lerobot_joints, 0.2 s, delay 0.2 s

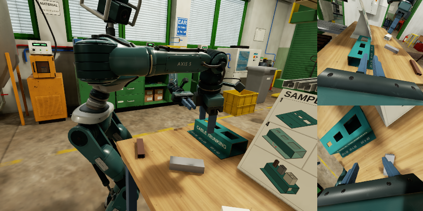R joints 105 72 -103 102 102 -80 20, 452 -346 140, 9 20 -98, 16 -97 -19, 68. L joints 88 29 -120 114 -40 -27 -56, 441 -86 106, 42 -88 -23, -90 -43 0, 16. Torso joints 358. Base. Camera 307 -878 371, -3 95 -32, 100 5 4
{"right_j1.pos": 104.8, "right_j2.pos": 72.0, "right_j3.pos": -102.6, "right_j4.pos": 101.8, "right_j5.pos": 102.4, "right_j6.pos": -80.3, "right_j7.pos": 19.9, "right_grip.pos": 62, "left_j1.pos": 88.3, "left_j2.pos": 28.6, "left_j3.pos": -119.5, "left_j4.pos": 113.7, "left_j5.pos": -40.0, "left_j6.pos": -26.6, "left_j7.pos": -55.8, "left_grip.pos": 14, "t1.pos": 358.0, "forward.pos": 0.0, "left.pos": 0.0, "turn_left.pos": 0.0}

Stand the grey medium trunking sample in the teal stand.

{"right_j1.pos": 104.6, "right_j2.pos": 66.3, "right_j3.pos": -106.9, "right_j4.pos": 88.2, "right_j5.pos": 105.6, "right_j6.pos": -92.3, "right_j7.pos": 19.0, "right_grip.pos": 62, "left_j1.pos": 88.0, "left_j2.pos": 28.6, "left_j3.pos": -119.4, "left_j4.pos": 113.5, "left_j5.pos": -40.3, "left_j6.pos": -26.5, "left_j7.pos": -55.7, "left_grip.pos": 14, "t1.pos": 359.3, "forward.pos": -0.2, "left.pos": -0.1, "turn_left.pos": 0.0}
